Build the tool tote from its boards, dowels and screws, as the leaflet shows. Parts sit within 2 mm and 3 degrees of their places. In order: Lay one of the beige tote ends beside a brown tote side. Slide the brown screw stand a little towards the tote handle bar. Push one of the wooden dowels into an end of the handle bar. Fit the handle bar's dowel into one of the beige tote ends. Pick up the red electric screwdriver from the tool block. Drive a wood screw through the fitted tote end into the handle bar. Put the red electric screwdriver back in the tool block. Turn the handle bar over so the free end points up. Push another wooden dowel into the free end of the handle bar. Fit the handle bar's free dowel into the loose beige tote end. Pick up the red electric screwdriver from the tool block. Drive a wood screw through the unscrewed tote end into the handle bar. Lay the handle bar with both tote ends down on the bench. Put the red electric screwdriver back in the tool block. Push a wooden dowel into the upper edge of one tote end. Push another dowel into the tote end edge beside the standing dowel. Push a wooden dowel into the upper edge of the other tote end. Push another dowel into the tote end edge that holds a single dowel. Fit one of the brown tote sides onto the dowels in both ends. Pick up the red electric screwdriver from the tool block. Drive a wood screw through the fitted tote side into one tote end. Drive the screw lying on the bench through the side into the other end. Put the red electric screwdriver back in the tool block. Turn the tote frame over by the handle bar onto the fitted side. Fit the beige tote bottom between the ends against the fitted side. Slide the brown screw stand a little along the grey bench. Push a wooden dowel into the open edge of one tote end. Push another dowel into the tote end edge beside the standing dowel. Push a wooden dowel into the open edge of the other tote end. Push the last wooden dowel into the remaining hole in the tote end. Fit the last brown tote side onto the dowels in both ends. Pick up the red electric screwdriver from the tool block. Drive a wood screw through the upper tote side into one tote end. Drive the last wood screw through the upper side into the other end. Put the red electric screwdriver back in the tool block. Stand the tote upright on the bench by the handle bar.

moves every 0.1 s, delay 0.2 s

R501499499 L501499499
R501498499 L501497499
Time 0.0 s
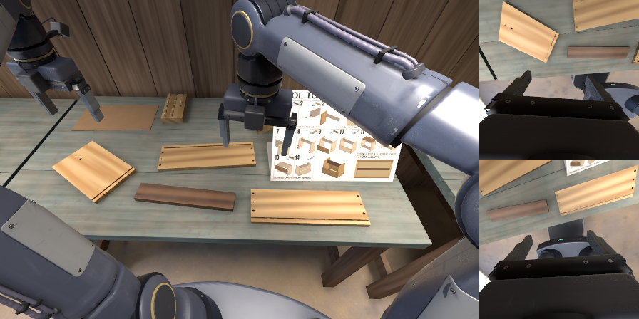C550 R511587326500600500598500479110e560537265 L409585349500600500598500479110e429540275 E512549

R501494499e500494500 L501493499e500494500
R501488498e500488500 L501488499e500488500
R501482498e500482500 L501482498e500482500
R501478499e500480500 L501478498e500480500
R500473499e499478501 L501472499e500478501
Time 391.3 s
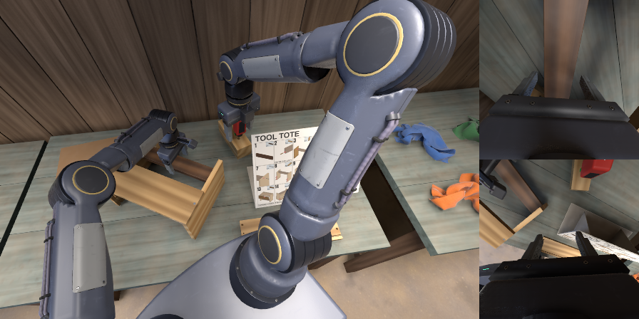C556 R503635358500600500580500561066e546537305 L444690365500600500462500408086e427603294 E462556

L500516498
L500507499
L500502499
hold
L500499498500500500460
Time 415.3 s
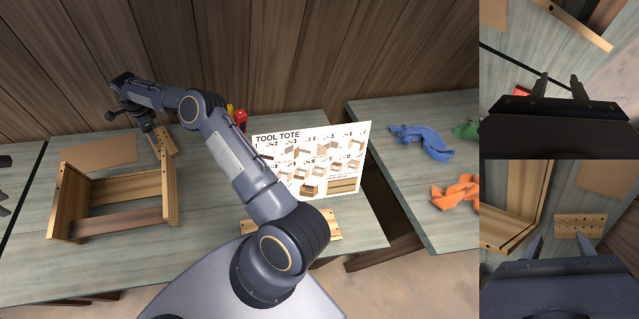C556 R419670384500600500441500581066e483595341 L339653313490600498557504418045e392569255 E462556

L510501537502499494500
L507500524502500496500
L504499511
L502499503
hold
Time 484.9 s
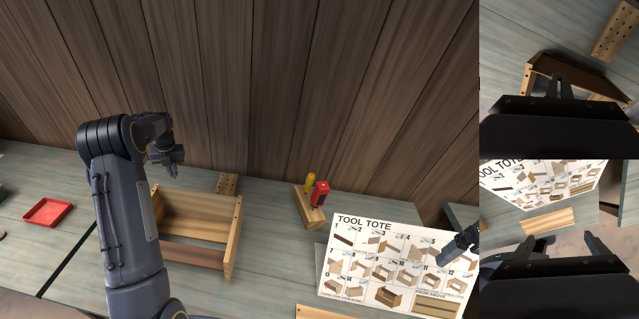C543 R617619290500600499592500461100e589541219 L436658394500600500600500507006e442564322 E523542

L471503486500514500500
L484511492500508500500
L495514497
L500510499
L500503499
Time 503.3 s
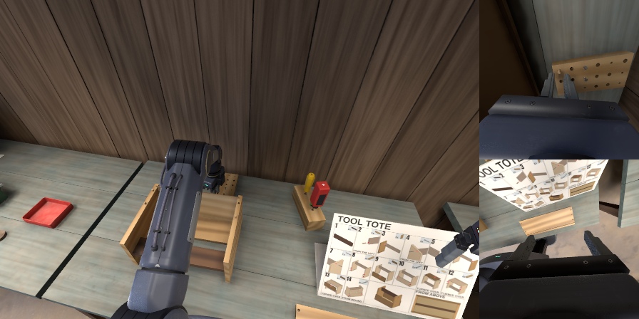C543 R617619290500600500592500461100e589541219 L477700405500600500541500591018e473593343 E523542

hold
hold
L499506499
L499513500
L499515500
L499512500
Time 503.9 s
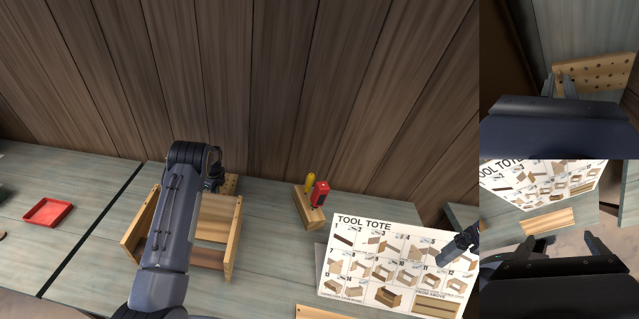C543 R617619290500600500592500461100e589541219 L476702405500600500541500591018e473595344 E523542

L499507500
hold
hold
L500499499500500500482
hold
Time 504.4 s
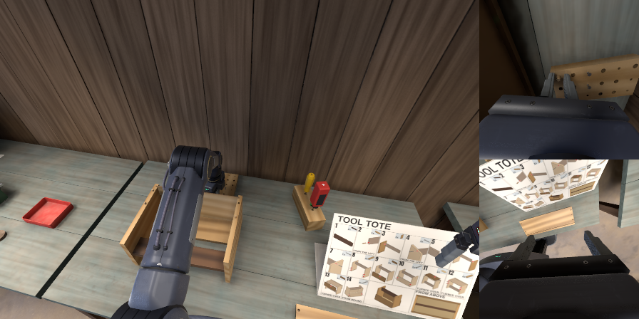C543 R617619290500600500592500461100e589541219 L476707406500600500541500591018e473598345 E523542

hold
hold
hold
hold
L499487499
L499475499
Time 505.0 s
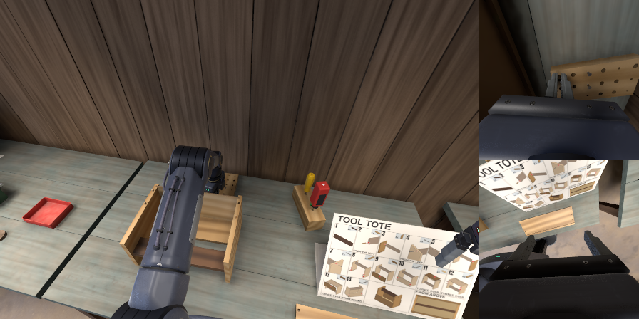C543 R617619290500600500592500461100e589541219 L476707406500600500541500591006e473598345 E523542

L500467499
L501467498500501500500
L503467495500504500500
L505468492500509500500
L511464485500515500500
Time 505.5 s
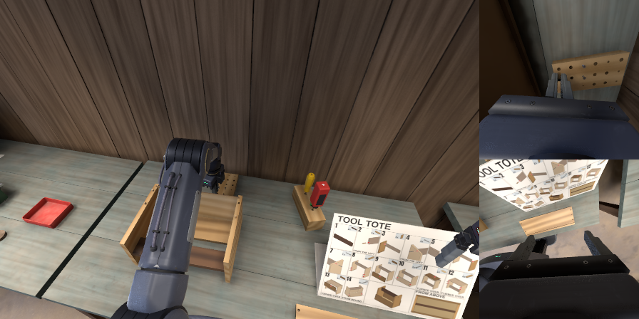C543 R617619290500600500592500461100e589541219 L477693405500600501542499591006e473587341 E523542

L515459479500519500500
L521455472500523500500
L523455468499525500500
L522462470499523500500
L519470474499520500500
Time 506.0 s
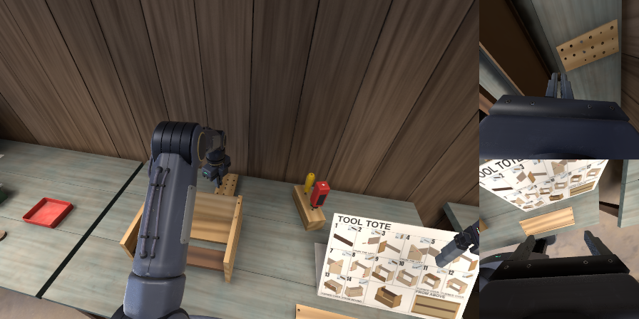C543 R617619290500600499592500461100e589541219 L484672395501600501569499572006e473567329 E523542

L517477476499518500500
R499499499 L517479477500518500500
L516483478500517500500
L515486479500516500500
L514491481500515500500
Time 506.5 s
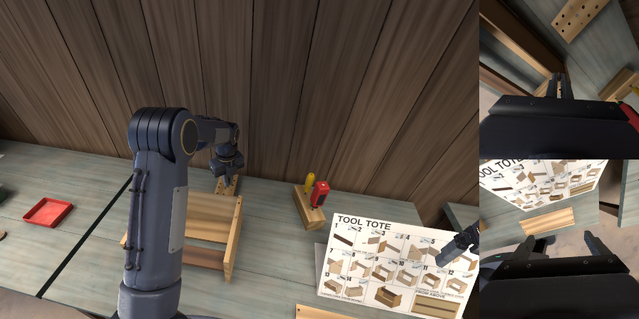C543 R617619290500600499592500461100e589541219 L494658382501600501590499543006e471556319 E523542

L512495483500515500500
L511500485499515500500
L509505487499513500500
L505511492500509500500
L502515496
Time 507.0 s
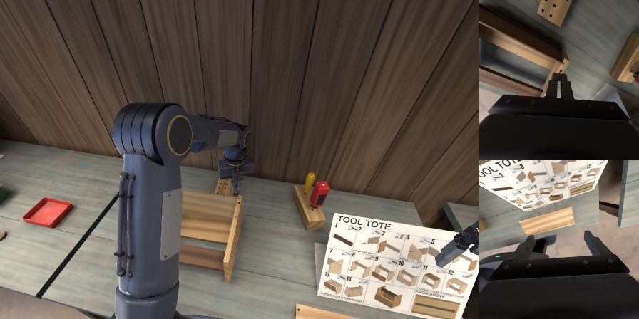C543 R617619290500600500592500461100e589541219 L501656373500600500599500516006e471553315 E523542

L500511498
hold
hold
hold
hold
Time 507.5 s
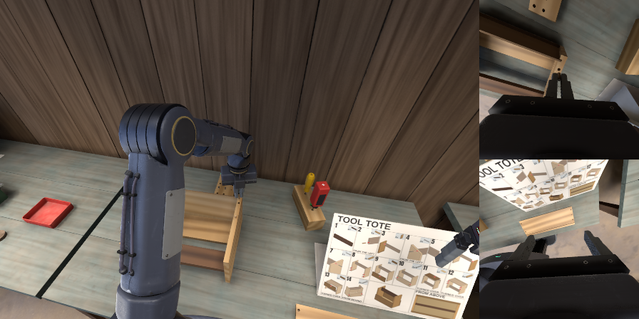C543 R617619290500600500592500461100e589541219 L502660372500600500599500511006e472554317 E523542

L499506500
L499512500
L499514499
L499512499
L499510499
L499509499
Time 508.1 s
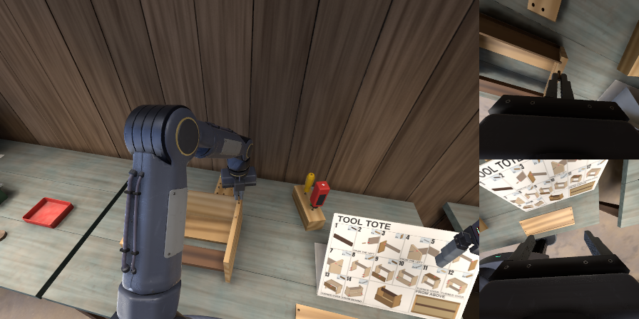C543 R617619290500600500592500461100e589541219 L502665372500600500599500511006e473557319 E523542

hold
L499502500
hold
hold
L499504500
L499506500500500500510
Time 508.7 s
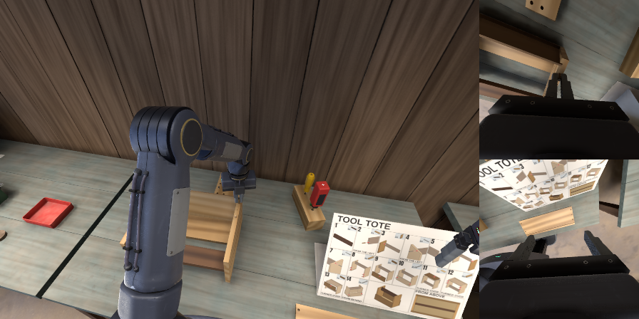C543 R617619290500600500592500461100e589542220 L502668372500600500599500511006e474558320 E523542

L499505500500500500507
hold
hold
L499500499
L500491498
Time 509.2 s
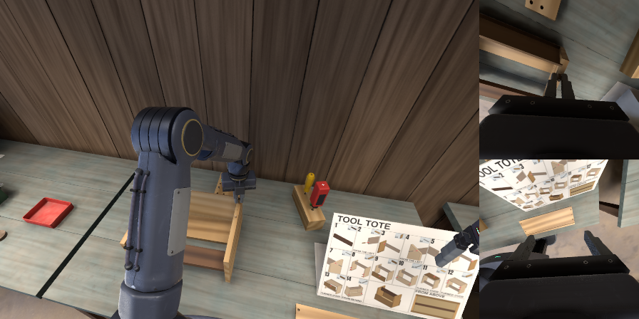C543 R617619290500600499592500461100e589542219 L502669372500600500599500511013e474558321 E523542

L500483499
L500481500
L499485499
L494494499
L490503499
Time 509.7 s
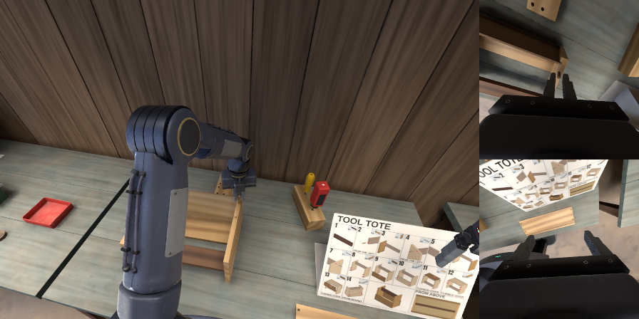C543 R617619290500600500592500461100e589541219 L502664372500600500599500511013e473556318 E523542

L492511499
L497514499
L500514499
L500514499
L500516499500500501500
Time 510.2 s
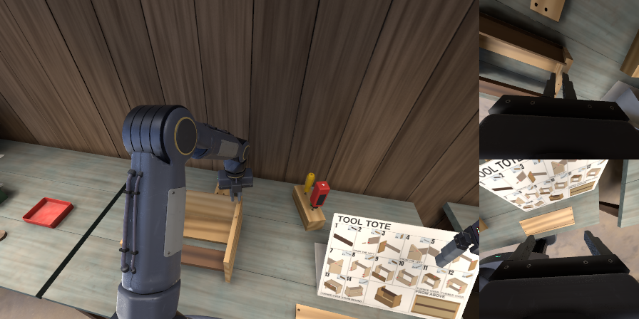C542 R617619290500600500592500461100e589541220 L500666372501600500599499511013e472557319 E523542

L499517499
L499518499
L499520499
L499521499
L499522499
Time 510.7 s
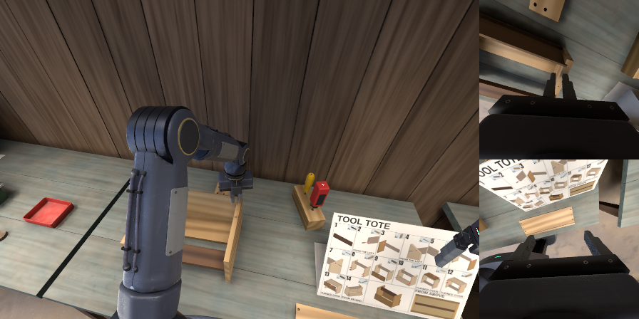C542 R617619290500600500592500461100e589542221 L500668373501600501599499511013e473558321 E523542

L499522499
hold
hold
R500506491500494500497 L499509498
R501513479500486500491 L499497498499500502503
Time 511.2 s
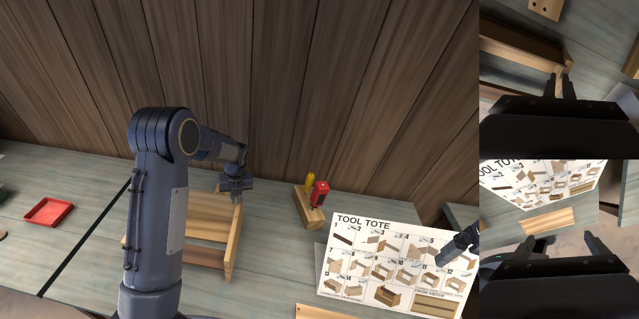C542 R617619290500600500592500461100e589542221 L500669373501600501599498511012e473558322 E523542

R502521465500478500500 L501483498499501501500
R504529456500472500492 L505473496500504501509
R506538454500468500500 L518485487501511501500
R508545458500466499494 L532504478502520501519
R511550467500465499500 L541519471501526501500
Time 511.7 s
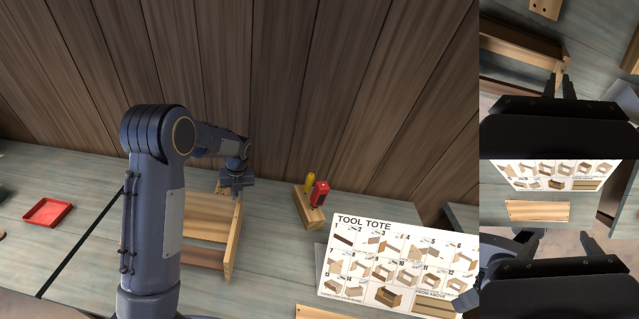C542 R620633272500600500600500502083e583540212 L503662370500600500600500503022e473554317 E523542

R512554474500464500494 L544524466501529501510
R513558482500465500500 L543526461501530501500
R514561488500465499500 L540526457502531501509
R515562496500465499500 L534524458501529501500
R515562503500466499500 L527520461501526500505e521507499
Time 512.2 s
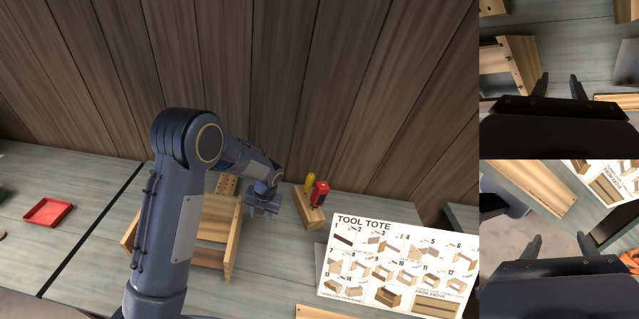C543 R626662259500600500579500562071e594543221 L525675351498600503588503453051e486557316 E523542

R515561511500468500500 L520517466500522500500
R514558516500471500500 L516515468500520500510
R513554519501474500500 L517517461500523500500
R511544518501479499500 L517520453500528500504
R506532512501487499500 L515522446499531500500
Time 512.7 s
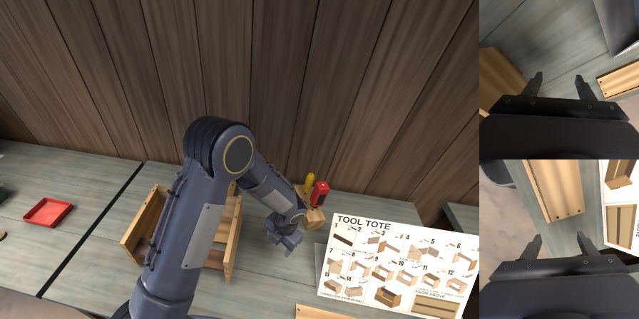C543 R634695265499600500534501594071e619563239 L537685332499600505559504419066e497560314 E523542

R502522506 L511523442498533500500
R500511501500499499500 L505523439498534501500
L500522440498534501500
R499499500 L496518447498530500500
L493516456498525500500
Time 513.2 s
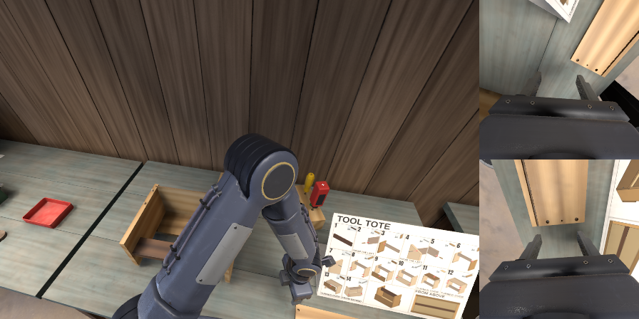C543 R636705268500600500522500598071e624572245 L542697302500600502503502400070e514565305 E523542

L494516474498515500500
L497517488499507500500
L499510497
L499503499
hold
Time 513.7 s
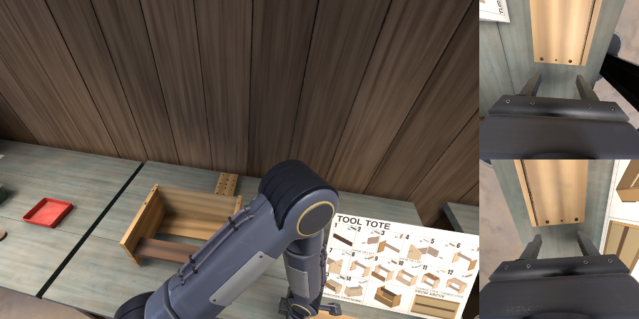C543 R636705268500600500522500598071e624572246 L540705289500600500477500403070e524570296 E523542

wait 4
R499499500
hold
hold
R498499500 E493503
E470511
E437523
E402536
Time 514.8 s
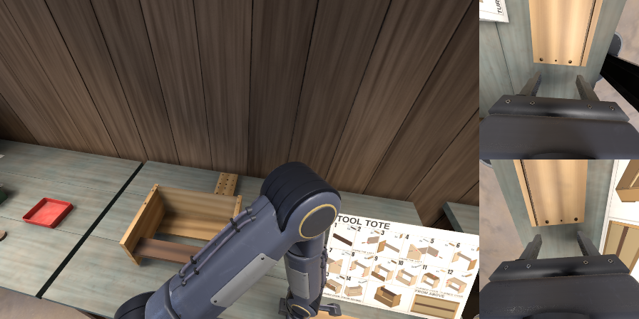C543 R635705270500600500521500598071e624572248 L540705290500600500479500402070e523570297 E522542

E378545
E368550
E375547
E396539
E430526
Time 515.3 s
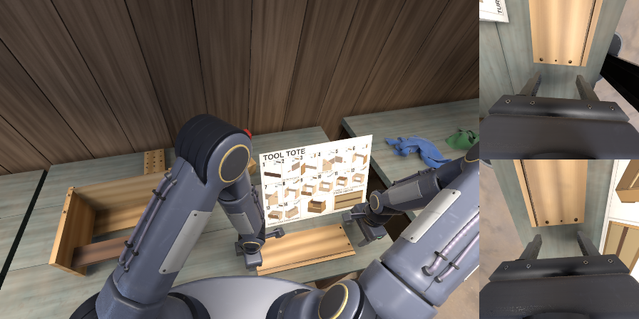C555 R592700334500600500467500594071e594567309 L500700301500600500533500406070e483565299 E491554

hold
hold
hold
hold
hold
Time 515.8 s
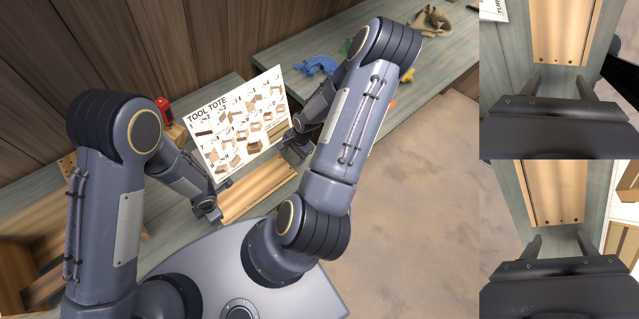C561 R555697358500600500440500580071e565564334 L478697298500600500560500420070e462562291 E473561

hold
R500508499 L500509499
R501517498 L500517498
R502519497 L500520498
R501515497500500501500 L500516499500499500500
R500511498 L500512499
